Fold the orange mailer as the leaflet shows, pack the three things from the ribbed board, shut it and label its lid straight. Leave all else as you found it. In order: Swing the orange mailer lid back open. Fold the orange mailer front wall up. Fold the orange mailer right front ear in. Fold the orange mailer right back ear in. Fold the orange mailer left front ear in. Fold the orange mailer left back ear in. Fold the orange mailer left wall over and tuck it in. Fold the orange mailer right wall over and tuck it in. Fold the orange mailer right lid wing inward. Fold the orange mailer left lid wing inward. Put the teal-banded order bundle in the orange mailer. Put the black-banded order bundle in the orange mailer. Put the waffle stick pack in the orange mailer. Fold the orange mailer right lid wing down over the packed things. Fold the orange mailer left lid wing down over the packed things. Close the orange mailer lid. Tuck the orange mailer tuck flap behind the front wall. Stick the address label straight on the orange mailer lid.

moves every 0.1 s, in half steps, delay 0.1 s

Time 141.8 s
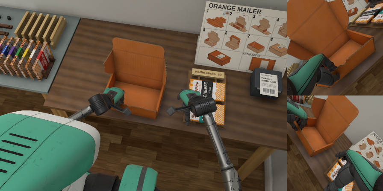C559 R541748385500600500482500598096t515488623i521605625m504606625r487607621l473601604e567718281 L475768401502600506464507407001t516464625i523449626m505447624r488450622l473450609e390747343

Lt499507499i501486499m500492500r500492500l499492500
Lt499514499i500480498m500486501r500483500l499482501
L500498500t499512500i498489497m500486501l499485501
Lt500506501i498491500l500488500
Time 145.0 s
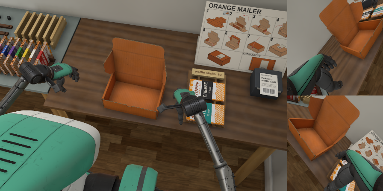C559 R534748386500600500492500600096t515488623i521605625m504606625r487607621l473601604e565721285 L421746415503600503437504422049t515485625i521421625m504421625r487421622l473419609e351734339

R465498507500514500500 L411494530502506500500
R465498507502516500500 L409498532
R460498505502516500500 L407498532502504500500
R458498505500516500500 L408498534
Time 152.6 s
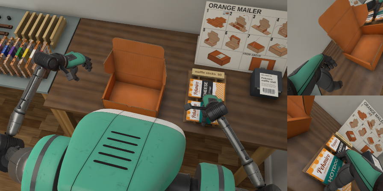C559 R566772395500600500517500599096t515492624i521602625m504603625r487602621l472598605e599736294 L438744426504600505435507425049t515485625i521421625m504421625r487421622l473419609e386727335

Rt500503501i500501500m500501500r500496500l500499500
Rt500510503i500501501m500503500l500502499
Rt500518503i500498501m500502500r501502500
R500496500t500518503i500492502m500497500r501496501
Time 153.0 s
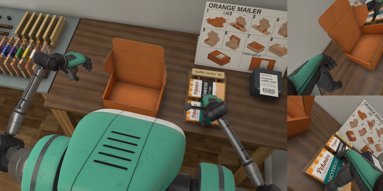C559 R566772395500600500517500599095t515493624i521603625m504602625r487601621l472598605e599736294 L438744426505600505435507425049t515485625i521421625m504421625r487421622l473419609e386727335

R500482500
R500462500t499514502i500490502r500493501
R500438500r500494501
R500426500i500492502
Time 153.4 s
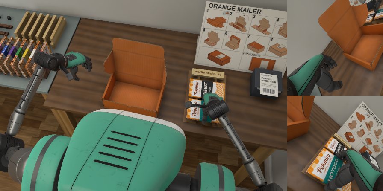C559 R566765395500600500517500599093t516493624i521601625m504601625r487600621l472598605e600735295 L438744426504600505435507425049t515485625i521421625m504421625r487421622l473419609e386727335

R500446500
hold
hold
hold
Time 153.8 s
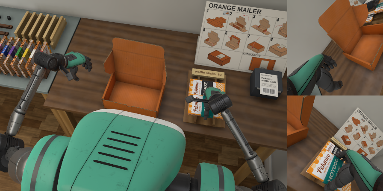C559 R566759395500600500517500599093t516493624i521602625m504601625r487600621l472598605e600733297 L438744426504600505435507425049t515485625i521421625m504421625r487421622l473419609e386727335

R474488487
R448476474500502500500
R434472470500504500500
R430476475
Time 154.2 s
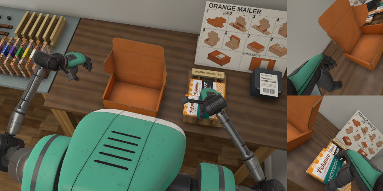C559 R558755391500600500518500598093t516493624i521602625m504601625r487600621l472598605e598735299 L438744426504600505435507425049t515485625i521421625m504421625r487421622l473419609e386727335

R427480479498504500500
R423484484
R418490487500504500500e459516544
R412492489500504500500
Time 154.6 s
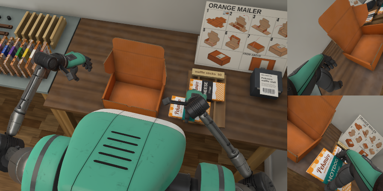C559 R542752388500600500521500598093t516493624i521602625m504601625r487600621l472598605e591739307 L438744426504600505435507425049t515485625i521421625m504421625r487421622l473419609e386727335

R406494492500506500500
R401496497500506500500
R402498503500504500500
R405498510
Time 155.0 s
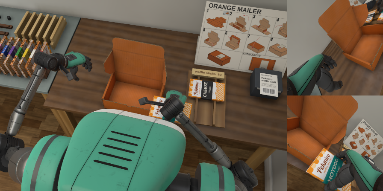C559 R522751387500600500525500597093t516493624i521602625m504601625r487600621l472598605e577743317 L438744426504600505435507425049t515485625i521421625m504421625r487421622l473419609e386727335

R410498524500502500500
R414500539e439480558
R418502555e448464565
R426502566e445464558
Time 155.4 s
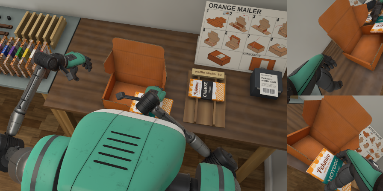C559 R504751395500600500526500597093t516493624i521602625m504601625r487600621l472598605e563739330 L438744426504600505435507425049t515485625i521421625m504421625r487421622l473419609e386727335

R436504569e441472544
R448506565
R461512559
R475522554
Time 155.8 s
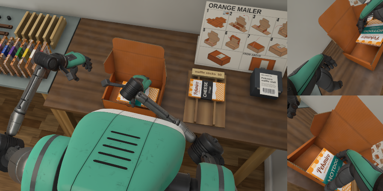C559 R492753409500600499525501597093t516493624i521602625m504601625r487600621l472598605e552734338 L438744426504600505435507425049t515485625i521421625m504421625r487421622l473419609e386727335

R486534544e488484516
R490544534e500484514
R497554521e504496503
R501560506
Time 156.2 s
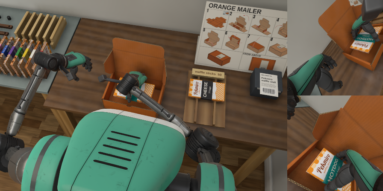C559 R490761416500600500525500597093t516493624i521602625m504601625r487600621l472598605e550731340 L438744426504600505435507425049t515485625i521421625m504421625r487421622l473419609e386727335

R502564500
R502562498
R500552500t498514502
R500538498t498511502i500494502r500496501
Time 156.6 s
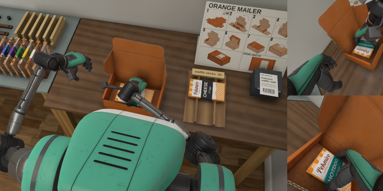C559 R490774416500600500525500597093t515493624i521602625m504601625r487600621l472598605e550734337 L438744426504600505435507425049t515485625i521421625m504421625r487421622l473419609e386727335

R500520500t500504501i500498501m500499500r500499500
Rt501500500i500501500m500501500r500501500
Rt501499500m500502500l500501499
Rt500499500i500502499m500503500r500502500l500502499
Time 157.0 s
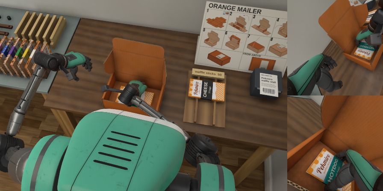C559 R490777416500600500525500597096t516491624i521603625m504602625r487601621l472598605e549735336 L438744426504600505435507425049t515485625i521421625m504421625r487421622l473419609e386727335

Rt500499500i500502499m500503500r500503500l500503499
Rt500498499i500503499m500504500r500504500
hold
hold
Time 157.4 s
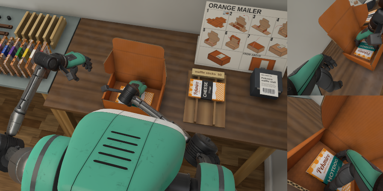C559 R490777416500600500525500597096t516489623i521606624m504606625r487605621l472601604e549735336 L438744426505600505435507425049t515485625i521421625m504421625r487421622l473419609e386727335

Rt500499500
hold
hold
hold
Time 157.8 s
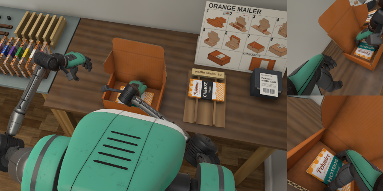C559 R490777416500600500525500597096t516488623i521606624m504606625r487607621l472602604e549735336 L438744426505600505435507425049t515485625i521421625m504421625r487421622l473419609e386727335

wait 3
Rr500502500l500502499
hold
Rl500503498
Rt499500500r501500500
hold
R500492498
R500462500
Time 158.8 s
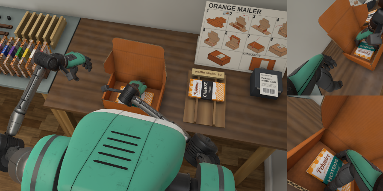C559 R490776416500600500525500597096t515488623i521606624m504607625r488607621l473601604e549735336 L438744426505600505435507425049t515485625i521421625m504421625r487421622l473419609e386727335

R502430500
R500416502l499504498e505474522
R501418496
R512424466
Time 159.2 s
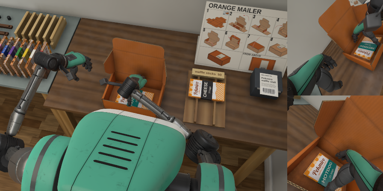C559 R490761416500600500525500597096t515488623i521606624m504607625r488607621l472604603e550731340 L438744426505600505435507425049t515485625i521421625m504421625r487421622l473419609e386727335

R522434437
R536460423
R546484423
R557498426
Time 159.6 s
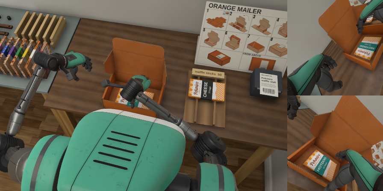C559 R496752402500600501525499597096t515488623i521606624m504607625r488607621l472605602e559734336 L438744426505600505435507425049t515485625i521421625m504421625r487421622l473419609e386727335

R564502431e568518461
R571502442e571512458
R575502454e571506456
R581502469498498500500
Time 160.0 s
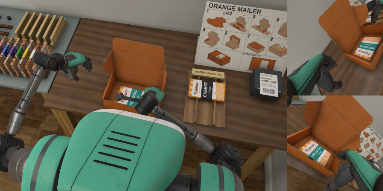C559 R510752390500600501525499597096t515488623i521606624m504607625r488607621l472605602e574737327 L438744426505600505435507425049t515485625i521421625m504421625r487421622l473419609e386727335

R586502481
R591504490498496498500
R592504496498494498500
R587504503500494500500
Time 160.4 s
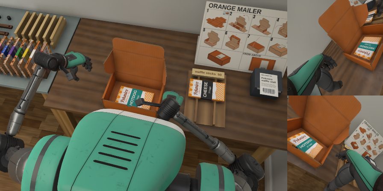C559 R529752387500600500522500597096t515488623i521606624m504607625r488607621l472605602e589736316 L438744426505600505435507425049t515485625i521421625m504421625r487421622l473419609e386727335

R580504508500496500500
R569504515500496500500
R561504520
R560506528500498500500e530476482
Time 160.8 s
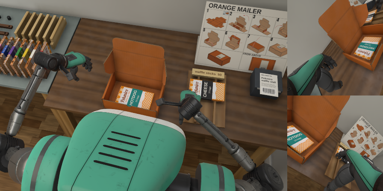C559 R544753389500600500519500598096t515488623i521606624m504607625r488607621l472605602e598732308 L438744426505600505435507425049t515485625i521421625m504421625r487421622l473419609e386727335

R561508534
R560508543
R557510549500498500500
R556512557
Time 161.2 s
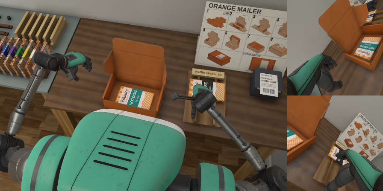C559 R556755398500600499518501598096t515488623i521606624m504607625r488607621l472605602e602728307 L438744426504600505435507425049t515485625i521421625m504421625r487421622l473419609e386727335

R555512563
R549512570
R544512577
R541514583
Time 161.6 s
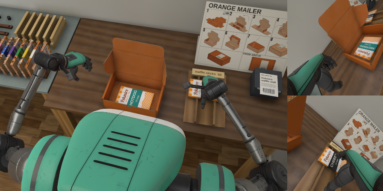C559 R567758412499600499518501598096t515488623i521606624m504607625r488607621l472605602e599727312 L438744426504600505435507425049t515485625i521421625m504421625r487421622l473419609e386727335

R533514582
R519510554
hold
R500500502
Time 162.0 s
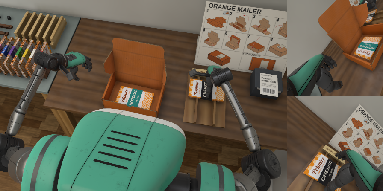C559 R572760424499600499518501598096t515488623i521606624m504607625r488607621l472605602e595726320 L438745426504600505435507425049t515485625i521421625m504421625r487421622l473419609e386727335

hold
hold
R496526501
R496552503
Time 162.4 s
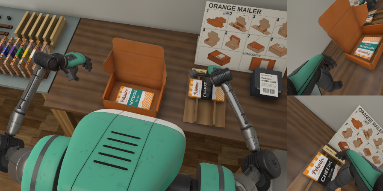C559 R572761424499600500518500598096t515488623i521606624m504607625r488607621l472605602e595727320 L438744426504600505435507425049t515485625i521421625m504421625r487421622l473419609e386727335

R496562501
R498552500
R498532498
hold
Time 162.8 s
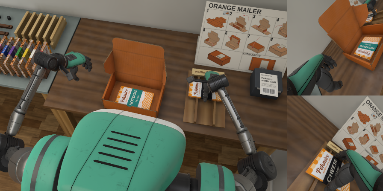C559 R571772424499600499518501598096t515488623i521606624m504607625r488607621l472605602e593730318 L438744426504600505435507425049t515485625i521421625m504421625r487421622l473419609e386727335

hold
Rt500502501i500497501m500497500r500496500l500498501
Rt500508501i500492501m500491500r500490500l500494503
Rt500512501i500487501m500488500r500487500l500492504
Rt500507501i500498500m500501500r500495500l500496502
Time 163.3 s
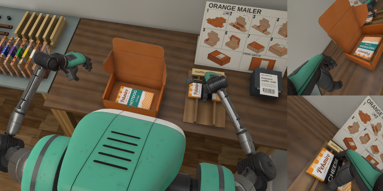C559 R571772424500600500518500598096t515490623i521601625m504601625r488600621l472600604e593730318 L438744426504600505435507425049t515485625i521421625m504421625r487421622l473419609e386727335

Rt500509503i500499501m500502500
Rt500516505i500497502m500501500
R502498500t499518504i500492502m500497500r500497501e506494501
R502482500t499515503r500496501
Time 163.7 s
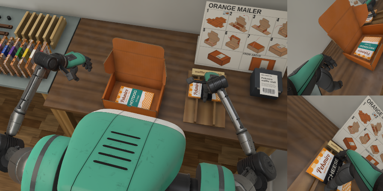C559 R571772424499600499518501598094t516493625i521602625m504602625r488601621l472598606e593730318 L438744426505600505435507425049t515485625i521421625m504421625r487421622l473419609e386727335

R500462502t498515502i500489502m500495500l501499501
R498438500i500491502m500496501
R498426500
R500444500t500516503
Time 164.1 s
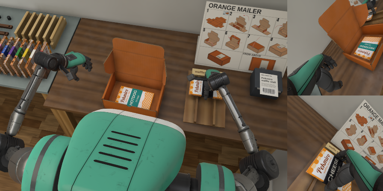C559 R571763424499600500518500598093t515493624i521601625m504601625r487600621l472597606e595727320 L438744426504600505435507425049t515485625i521421625m504421625r487421622l473419609e386727335

hold
hold
hold
R481490460
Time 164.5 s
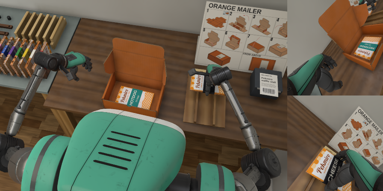C559 R571759424500600500518500598093t515492624i521601625m504601626r487600621l473597606e595726320 L438744426504600505435507425049t515485625i521421625m504421625r487421622l473419609e386727335

R461480420
R447478406500502500500
R442480413
R435484422e511504474
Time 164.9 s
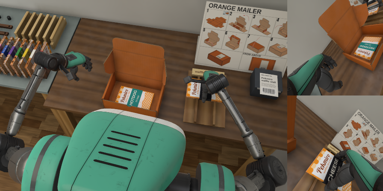C559 R563755410500600500519500598093t515492624i521601625m504601626r487600621l473597606e599728311 L438744426505600505435507425049t515485625i521421625m504421625r487421622l473419609e386727335

R434486430498502500500
R431486438498504500500
R429490447
R420492456500502500500
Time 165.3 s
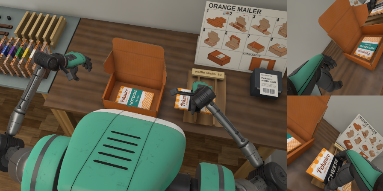C559 R549752396500600500521500598093t515493624i521601625m504601626r487600621l473597606e598730310 L438744426504600505435507425049t515485625i521421625m504421625r487421622l473419609e386727335

R412494463500504500500
R401494471498506500500
R396494477498506500500
R394496490e427516556
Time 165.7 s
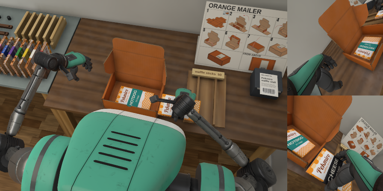C559 R531751389500600500524500597093t515493624i521601625m504601626r487600621l473597606e587736318 L438744426504600505435507425049t515485625i521421625m504421625r487421622l473419609e386727335

R399498501500502500500t499515503i499491502m500497500r501496501e425508556
R406498520e422502554
R412500538e422496553
R418500555
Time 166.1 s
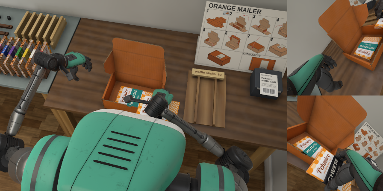C559 R510751391500600500526500597094t515492624i521601625m504601626r488600621l473597606e571736330 L438744426504600505435507425049t515485625i521421625m504421625r487421622l473419609e386727335

R424502566
R436504569
R450506565
R463512559
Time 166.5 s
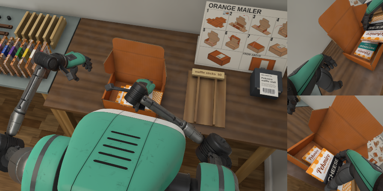C559 R495752404500600499525501597094t515492624i521601625m504601626r488600621l473597606e556732338 L438744426504600505435507425049t515485625i521421625m504421625r487421622l473419609e386727335

R475520556
R484534544
R490546534
R496570519
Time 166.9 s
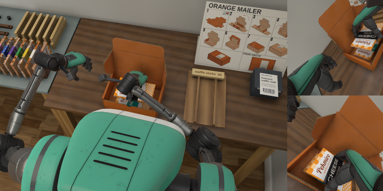C559 R490757415500600499525501597094t515492624i521601625m504601626r488600621l473597606e550730340 L438744426504600505435507425049t515485625i521421625m504421625r487421622l473419609e386727335

R501586506e502518484
R502574500
R504548499t499512502i500494501m500498500r500497501
R502522500t500504501i500498500m500499500r500499500
